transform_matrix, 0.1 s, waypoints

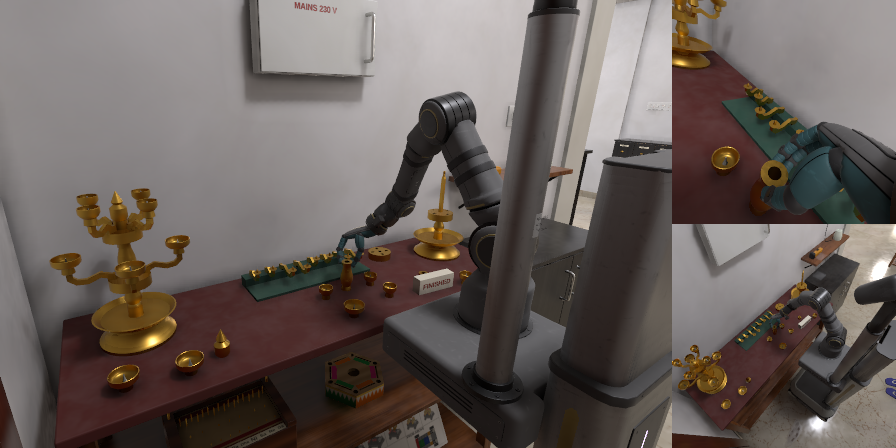R 466 78 84, -15 38 -91, 93 37 0, 23, tips 12 19 104, 20 55 105, 5 53 105. Base. Camera -350 631 523, 80 -51 -32, -53 -85 1
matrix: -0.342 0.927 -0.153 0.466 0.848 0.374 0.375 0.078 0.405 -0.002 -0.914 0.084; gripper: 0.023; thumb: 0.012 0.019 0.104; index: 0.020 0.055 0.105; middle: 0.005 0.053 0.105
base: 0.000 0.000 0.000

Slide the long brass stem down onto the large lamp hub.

matrix: -0.349 0.924 -0.155 0.467 0.845 0.382 0.375 0.077 0.406 0.000 -0.914 0.099; gripper: 0.008; thumb: 0.013 0.030 0.101; index: 0.019 0.049 0.103; middle: 0.005 0.048 0.103
base: 0.000 0.000 -0.001
